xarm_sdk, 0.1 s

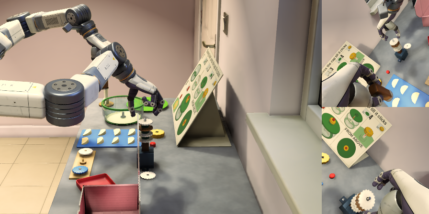R 598 99 193, 0 0 -100, 97 26 0, 58, tips 15 10 124, 24 83 126, 6 83 125, -10 40 66, -21 39 60. L 449 324 266, 0 0 -100, -91 42 0, 18, tips 15 -30 124, 24 -63 125, 6 -63 125, -10 -43 56, -22 -42 51. Base. Camera 622 -1368 736, 2 94 -34, 100 -2 0
right.set_servo_cartesian([598.3, 99.0, 192.9, 180.0, -0.1, 105.1])
right.set_gripper_position(515)
right.move_thumb(15.2, 10.2, 124.3)
right.move_index(23.6, 83.4, 125.6)
right.move_middle(6.0, 83.4, 125.2)
right.move_ring(-9.9, 40.4, 66.0)
right.move_little(-21.2, 39.0, 59.7)
left.set_servo_cartesian([449.0, 323.9, 266.1, -179.8, 0.2, -114.9])
left.set_gripper_position(160)
left.move_thumb(15.1, -30.1, 123.6)
left.move_index(23.5, -62.9, 125.3)
left.move_middle(6.2, -63.3, 124.6)
left.move_ring(-10.3, -42.6, 56.0)
left.move_little(-22.0, -41.8, 51.2)
base.move(0.0, 0.0, 0.0)

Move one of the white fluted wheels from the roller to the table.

right.set_servo_cartesian([598.4, 99.6, 170.7, 180.0, -0.3, 105.2])
right.set_gripper_position(453)
right.move_thumb(15.2, 14.7, 124.3)
right.move_index(23.5, 83.1, 125.6)
right.move_middle(6.0, 82.4, 125.2)
right.move_ring(-10.0, 40.8, 66.1)
right.move_little(-20.5, 39.0, 59.7)
left.set_servo_cartesian([449.2, 324.0, 266.1, -179.8, 0.2, -114.9])
left.set_gripper_position(28)
left.move_thumb(17.9, -48.2, 118.4)
left.move_index(21.8, -52.0, 122.1)
left.move_middle(5.4, -55.3, 121.5)
left.move_ring(-10.4, -43.2, 56.0)
left.move_little(-21.6, -41.8, 51.1)
